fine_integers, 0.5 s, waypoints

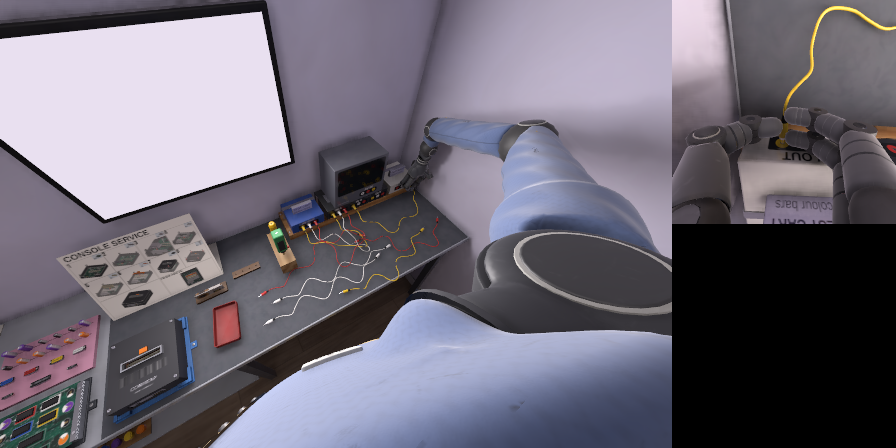R 739 -853 70, 8 0 -100, -1 100 0, 2, tips 0 -13 159, 15 10 161, -15 12 161. Base. Head -29 52. Camera 122 -48 927, 54 -29 -79, -48 -88 0
73946,-85293,7041,-106,30578,31,202,0,-1349,15900,1517,958,16077,-1517,1249,16101,0,0,0,-4991,9014

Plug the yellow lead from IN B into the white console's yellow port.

75590,-85225,7176,-110,30559,17,0,0,368,14741,1517,-533,15147,-1517,-455,15084,-12,0,-7,-5015,8999
